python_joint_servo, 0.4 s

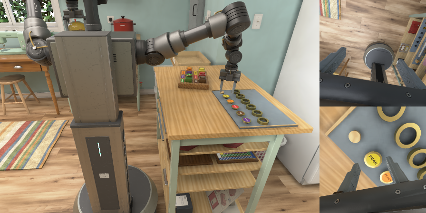R joints 34 123 -70 109 -53 16 -71, 160 -694 896, 0 0 -100, -38 -93 0, 57. L joints 145 16 -133 83 -77 54 142, 536 235 1181, 0 0 -100, 0 -100 0, 110. Torso joints 663. Base. Camera -893 -234 1390, 87 -5 -49, -6 -100 1
right.servo_j([0.591, 2.145, -1.214, 1.900, -0.917, 0.282, -1.234])
right.gripper.move(0.057)
left.servo_j([2.531, 0.272, -2.325, 1.442, -1.347, 0.949, 2.484])
left.gripper.move(0.110)
torso.move(0.663)
base.move(0.000, 0.000, 0.000)

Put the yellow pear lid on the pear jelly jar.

right.servo_j([0.602, 2.111, -1.268, 1.894, -0.879, 0.244, -1.234])
left.servo_j([2.531, 0.273, -2.325, 1.443, -1.347, 0.948, 2.484])
